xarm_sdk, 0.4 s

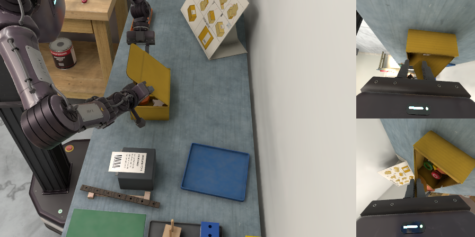R 390 -81 139, 50 74 -46, -68 1 -73, 5. L 362 112 108, -5 -77 -64, 100 -7 0, 34. Base. Camera 405 -955 1020, 7 64 -77, 100 -8 2
right.set_servo_cartesian([390.5, -80.9, 139.2, -122.2, 30.6, -52.0])
right.set_gripper_position(42)
left.set_servo_cartesian([361.9, 111.7, 108.0, 179.7, 50.0, 86.1])
left.set_gripper_position(259)
base.move(0.0, 0.0, 0.0)

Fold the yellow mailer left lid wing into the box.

right.set_servo_cartesian([385.1, -80.4, 133.1, -119.6, 28.4, -50.7])
right.set_gripper_position(0)
left.set_servo_cartesian([359.9, 111.7, 102.6, 179.7, 50.1, 86.0])
left.set_gripper_position(260)
base.move(-0.1, 0.0, 0.0)
